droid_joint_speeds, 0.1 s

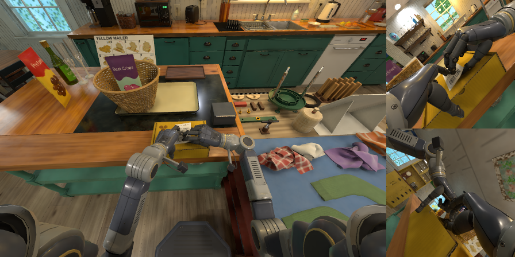R joints 18 14 -22 85 103 -76 -100, 455 25 105, 29 85 -44, -14 50 86, 19, tips 15 29 124, 24 63 125, 6 64 125, -10 40 66, -21 39 60. L joints -8 -3 -12 126 -5 -63 3, 451 75 78, 39 -9 -92, -88 27 -40, 96, tips 15 12 123, 23 -103 125, 6 -106 125, -10 -40 66, -21 -39 60. Torso joints 581. Base. Head 0 49. Camera 111 0 578, 65 0 -76, 0 -100 0

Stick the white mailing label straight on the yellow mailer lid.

[0.00, 0.00, 0.00, -0.01, 0.00, 0.00, 0.00, 0.80, 0.000, 0.000, 0.000, 0.000, 0.000, 0.000, 0.000, 0.000, 0.000, 0.000, 0.000, 0.000, 0.000, 0.000, 0.000, 0.00, -0.09, 0.00, -0.06, -0.02, 0.15, 0.01, 0.00, 0.000, 0.000, 0.000, 0.000, 0.000, 0.000, 0.000, 0.000, 0.000, 0.000, 0.000, 0.000, 0.000, 0.000, 0.000, 0.000, 0.000, 0.000, 0.00, 0.00, 0.00]
